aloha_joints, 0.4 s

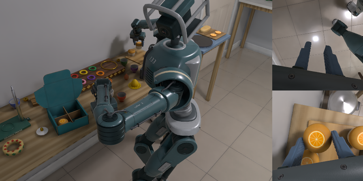R joints 97 103 -114 70 -109 67 -99, 203 -789 91, -11 -37 -92, -96 28 0, 55. L joints 97 52 -103 133 88 -83 16, 325 177 152, 0 2 -100, -90 -44 -1, 28. Torso joints 410. Base. Camera 167 1033 980, 2 -80 -59, -100 -5 4
[1.688, 0.914, -1.797, 2.315, 1.531, -1.442, 0.277, 0.25, 1.684, 1.799, -1.996, 1.215, -1.898, 1.176, -1.731, 0.50, 0.410, 0.000, 0.000, 0.000]

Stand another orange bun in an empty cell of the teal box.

[1.691, 0.914, -1.795, 2.316, 1.535, -1.444, 0.276, 0.25, 1.686, 1.979, -1.776, 1.681, -2.030, 1.477, -1.551, 0.50, 0.408, 0.000, 0.000, 0.000]
